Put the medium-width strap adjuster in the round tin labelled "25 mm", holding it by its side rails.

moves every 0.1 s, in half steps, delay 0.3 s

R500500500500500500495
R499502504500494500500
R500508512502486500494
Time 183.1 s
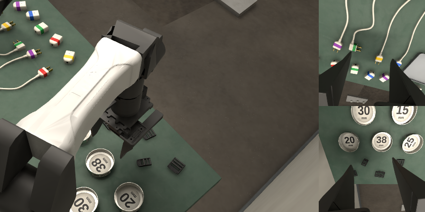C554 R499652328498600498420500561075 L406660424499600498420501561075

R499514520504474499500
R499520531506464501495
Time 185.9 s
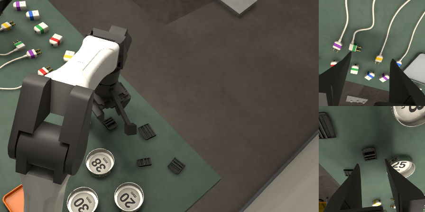C554 R497680363489598514422500437049 L406660424499600498420501561075

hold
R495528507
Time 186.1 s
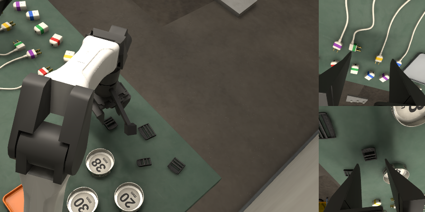C554 R497680363489598514422500437049 L406660424499600498420501561075

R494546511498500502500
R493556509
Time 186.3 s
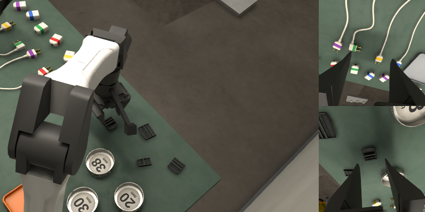C554 R497680363489598514422500437049 L406660424499600498420501561075

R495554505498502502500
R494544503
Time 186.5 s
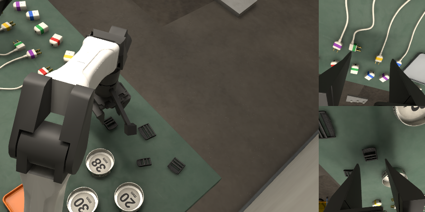C554 R497682364489598514422500437049 L406660424499600498420501561075

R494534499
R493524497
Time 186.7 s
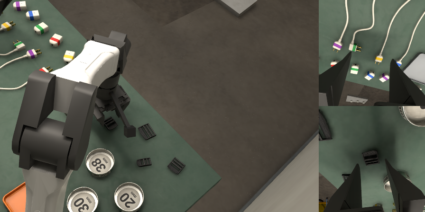C554 R497686365489598514422500437049 L406660424499600498420501561075

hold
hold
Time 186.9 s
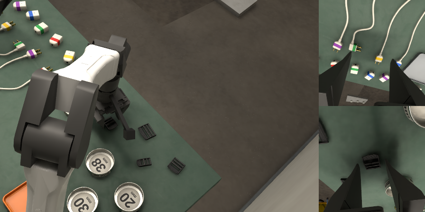C554 R497689365489598515422500438049 L406660424499600498420501561075

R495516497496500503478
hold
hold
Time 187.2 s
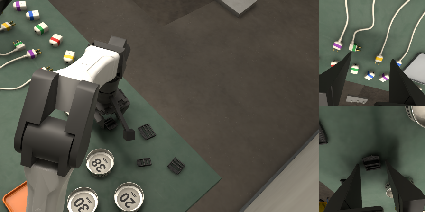C554 R497690365489598515422501438049 L406660424499600498420501561075

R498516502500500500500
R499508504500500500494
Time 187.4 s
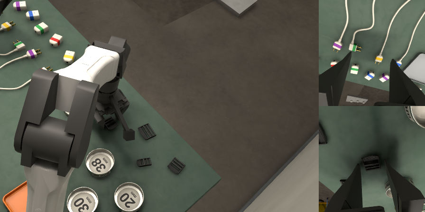C554 R496690365488598514422499438036 L406660424499600498420501561075

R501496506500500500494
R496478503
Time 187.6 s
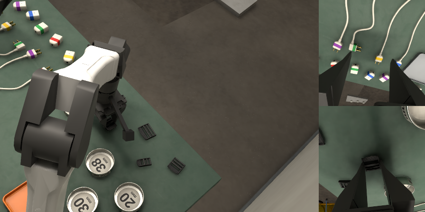C554 R496690365488598514422499438030 L406660424499600498420501561075

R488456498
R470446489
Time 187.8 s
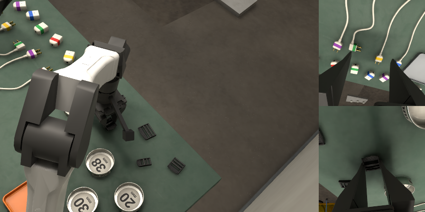C554 R496690365488598514422499438030 L406660424499600498420501561075

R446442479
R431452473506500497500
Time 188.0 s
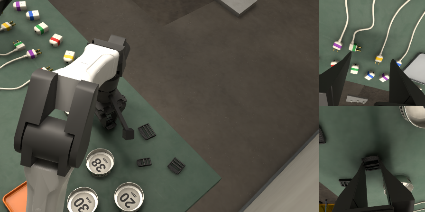C554 R496688364488598513422498438030 L406660424499600498420501561075

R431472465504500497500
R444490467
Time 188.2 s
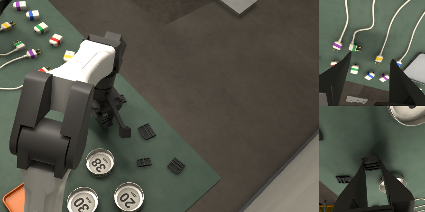C554 R492684363487598512422498438030 L406660424499600498420501561075

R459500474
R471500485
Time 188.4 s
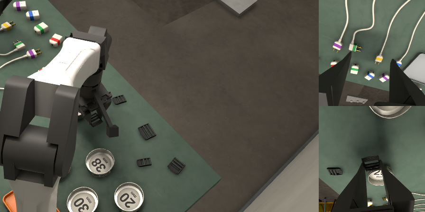C554 R485680360488598514422499437030 L406660424499600498420501561075

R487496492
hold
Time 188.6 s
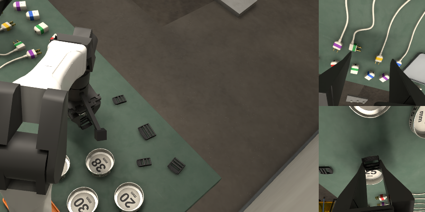C554 R480680357488598514422499437030 L406660424499600498420501561075

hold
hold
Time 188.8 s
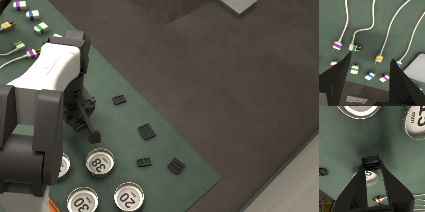C554 R478680356488598513422499437030 L406660424499600498420501561075

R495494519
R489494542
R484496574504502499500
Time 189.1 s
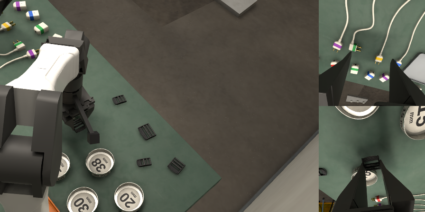C554 R477680356488598513422499437030 L406660424499600498420501561075

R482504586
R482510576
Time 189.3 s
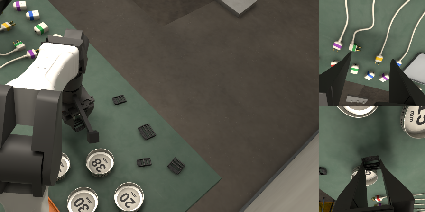C554 R477680357488598514422499437030 L406660424499600498420501561075

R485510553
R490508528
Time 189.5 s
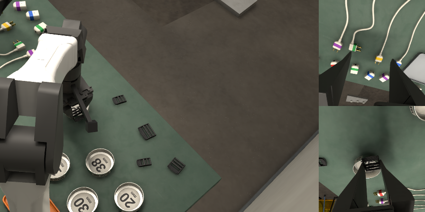C554 R475679365488598516422501438030 L406660424499600498420501561075

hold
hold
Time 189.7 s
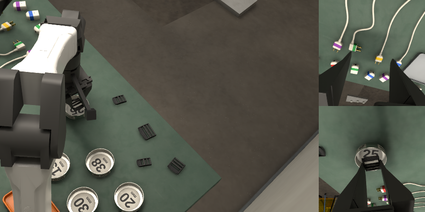C554 R473680372488598516422501438030 L406660424499600498420501561075

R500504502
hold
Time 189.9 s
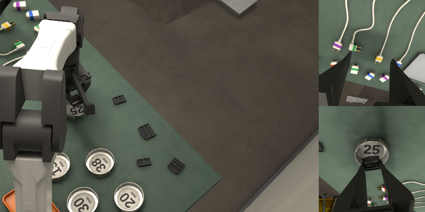C554 R473680375488598516422500438030 L406660424499600498420501561075

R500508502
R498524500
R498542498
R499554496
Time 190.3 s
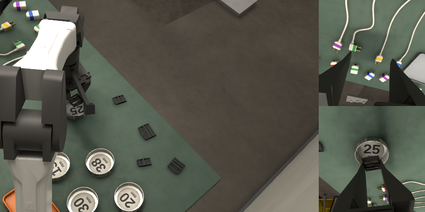C554 R473680375488598516422500438030 L406660424499600498420501561075

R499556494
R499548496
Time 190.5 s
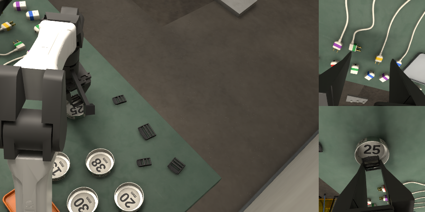C554 R472681375488598516422501438030 L406660424499600498420501561075

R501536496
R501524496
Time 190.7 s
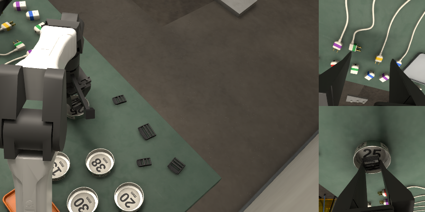C554 R472686375488598516422501438030 L406660424499600498420501561075

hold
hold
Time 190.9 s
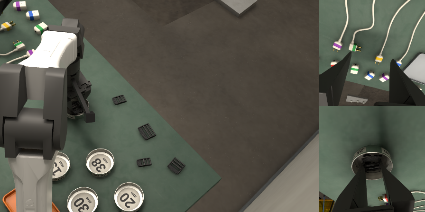C554 R472689375488598516422501438030 L406660424499600498420501561075

R500500500500500500500
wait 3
R500502500500500500510
R500502500500500500507
hold
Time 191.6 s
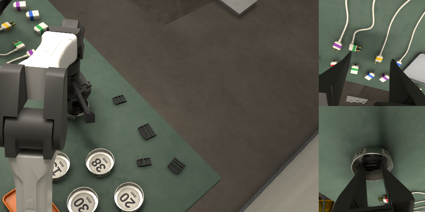C554 R472689375488598516422501438030 L406660424499600498420501561075

hold
R500500500
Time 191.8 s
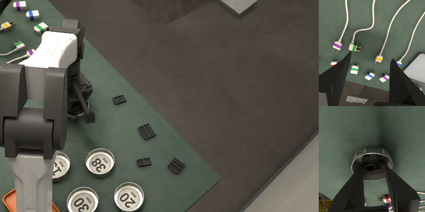C554 R473689375488598517422501438040 L406660424499600498420501561075

R498494502498500498500
R498478500
R500452502
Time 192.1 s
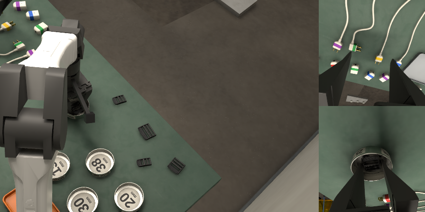C554 R473689375488598516422501438037 L406660424499600498420501561075

R499428494
R497406482
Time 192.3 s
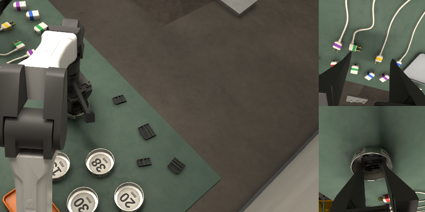C554 R472688375488598516422500438037 L406660424499600498420501561075

R497402470502502500538
R498416464
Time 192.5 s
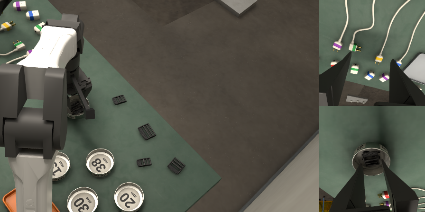C554 R473684375488598514422500438037 L406660424499600498420501561075

R499440468
R498466478
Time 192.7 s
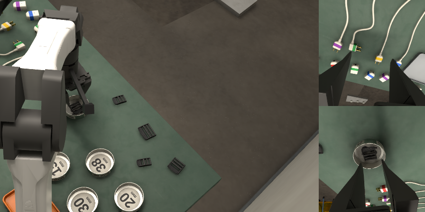C554 R472676372488598513422499438037 L406660424499600498420501561075

hold
hold
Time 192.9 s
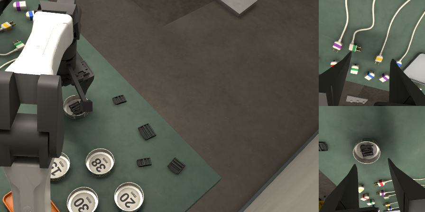C554 R472670369488598514421499438071 L406660424499600498420501561075

hold
hold
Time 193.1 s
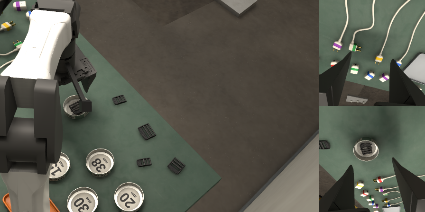C554 R472667368488598515421500438075 L406660424499600498420501561075

hold
hold
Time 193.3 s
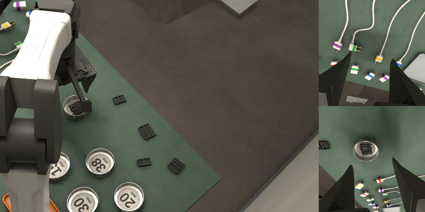C554 R472667367488598515421500438075 L406660424499600498420501561075

hold
hold
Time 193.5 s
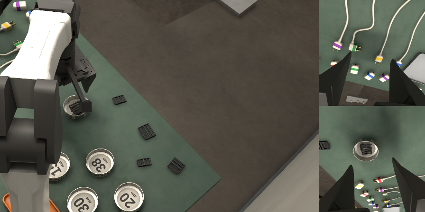C554 R472667367488598515421500438075 L406660424499600498420501561075

hold
hold
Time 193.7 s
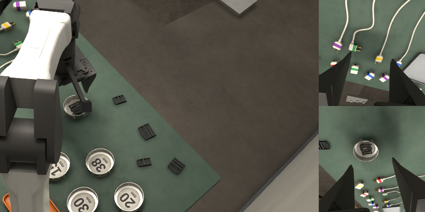C554 R472667367488598515421500438075 L406660424499600498420501561075

hold
hold
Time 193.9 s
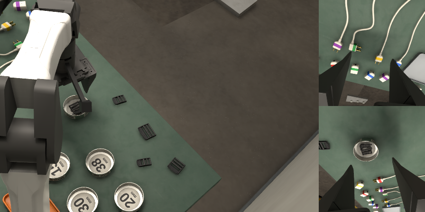C554 R472667367488598515421500438075 L406660424499600498420501561075

done
